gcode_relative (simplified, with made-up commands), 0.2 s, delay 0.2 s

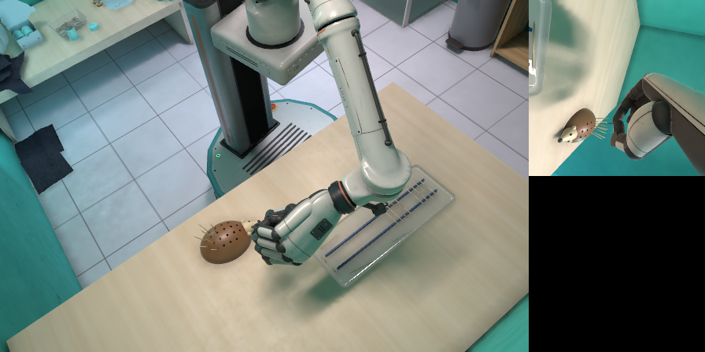R 471 -502 122, -84 -26 -48, 35 -93 -10, 0, tips 20 60 155, 27 71 156, 9 61 99, -14 58 89, -30 56 80. Base. Camera 821 -728 954, -44 34 -83, 73 68 -11

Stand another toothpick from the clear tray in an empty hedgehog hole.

G91 G1 X-19.4 Y-23.5 Z-0.7 A-1.0 B7.6 C3.1 S0.6
